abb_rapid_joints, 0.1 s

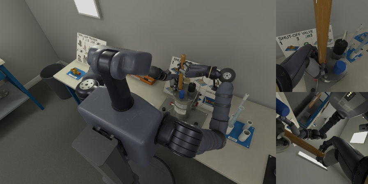R joints 33 20 -6 109 110 -82 -130, 484 -55 455, 53 85 -2, -85 53 0, 18, tips 19 26 125, 24 59 125, 7 60 125, -10 43 56, -22 42 51. L joints 85 33 -103 113 39 -38 105, 490 -55 255, -12 -58 -81, -97 23 -1, 10, tips 19 -29 105, 18 -65 105, 6 -44 69, -10 -40 61, -21 -40 55. Torso joints 765. Base. Camera -184 -274 1034, 51 43 -75, 53 -84 -12
T_ROB_R: MoveAbsJ [33.1,19.6,-6.2,109.1,109.8,-81.9,-130.3], vmax, fine, tool0;
T_ROB_R: g_MoveTo 17.8;
T_ROB_R: Set_thumb [19.1,26.3,124.5];
T_ROB_R: Set_index [24.2,58.7,125.4];
T_ROB_R: Set_middle [7.3,59.6,125.0];
T_ROB_R: Set_ring [-10.2,42.8,56.0];
T_ROB_R: Set_little [-22.0,41.8,50.9];
T_ROB_L: MoveAbsJ [85.0,32.8,-103.4,113.4,39.0,-38.4,105.1], vmax, fine, tool0;
T_ROB_L: g_MoveTo 10.5;
T_ROB_L: Set_thumb [19.3,-28.8,104.7];
T_ROB_L: Set_index [17.8,-65.0,105.4];
T_ROB_L: Set_middle [6.2,-43.6,68.6];
T_ROB_L: Set_ring [-9.8,-40.1,61.0];
T_ROB_L: Set_little [-20.8,-40.3,55.3];
Set_torso [764.7];
Set_base [0.0,0.0,0.0];

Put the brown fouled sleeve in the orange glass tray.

T_ROB_R: MoveAbsJ [34.4,19.7,-6.1,109.0,110.2,-81.7,-129.3], vmax, fine, tool0;
T_ROB_R: g_MoveTo 3.2;
T_ROB_R: Set_thumb [20.1,65.2,107.5];
T_ROB_R: Set_index [18.7,32.6,111.6];
T_ROB_R: Set_middle [5.9,48.7,120.0];
T_ROB_R: Set_ring [-10.6,42.3,55.8];
T_ROB_R: Set_little [-21.6,41.8,50.8];
T_ROB_L: MoveAbsJ [83.8,32.3,-103.8,112.4,38.3,-38.4,105.3], vmax, fine, tool0;
T_ROB_L: g_MoveTo 10.1;
T_ROB_L: Set_thumb [17.3,-28.8,105.7];
T_ROB_L: Set_index [17.8,-65.0,107.4];
T_ROB_L: Set_middle [6.2,-43.6,66.6];
T_ROB_L: Set_ring [-9.8,-41.1,59.0];
T_ROB_L: Set_little [-21.1,-39.8,54.0];
Set_base [-0.1,0.0,0.0];
